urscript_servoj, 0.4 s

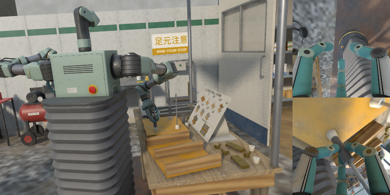R joints 81 28 -113 91 -128 115 -22, 413 -242 72, -36 -40 -84, -56 -63 54, 17, tips 0 -13 144, 14 10 147, -16 11 147. L joints 101 82 -85 121 -127 129 -41, 350 423 314, 0 0 -100, 82 -57 0, 41, tips 0 28 146, 25 -14 147, -25 -14 147. Torso joints 428. Base. Camera -998 -520 537, 95 22 -21, 21 -98 -7
servoj([1.4136, 0.4846, -1.9731, 1.5841, -2.2317, 2.0156, -0.3775]) # right
rq_move(225) # right
set_thumb([0.000, -0.013, 0.144]) # right
set_index([0.014, 0.010, 0.147]) # right
set_middle([-0.016, 0.011, 0.147]) # right
servoj([1.7652, 1.4261, -1.4855, 2.1072, -2.2091, 2.2492, -0.7088]) # left
rq_move(182) # left
set_thumb([0.000, 0.028, 0.146]) # left
set_index([0.025, -0.014, 0.147]) # left
set_middle([-0.025, -0.014, 0.147]) # left
set_torso([0.428])
set_base([0.000, 0.000, 0.0000])

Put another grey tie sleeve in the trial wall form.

servoj([1.4020, 0.4793, -1.9756, 1.5712, -2.2341, 2.0068, -0.3769]) # right
rq_move(210) # right
set_thumb([0.000, -0.018, 0.144]) # right
set_index([0.018, 0.012, 0.147]) # right
set_middle([-0.020, 0.013, 0.147]) # right
set_base([0.000, 0.000, -0.0001])
